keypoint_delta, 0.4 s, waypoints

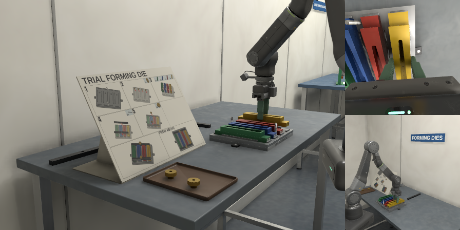R 348 288 1349, 0 100 0, 60 0 80, 36. Base. Camera 358, 0 21 98, 100 0 0

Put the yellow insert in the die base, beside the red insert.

R500510500505500508493500492
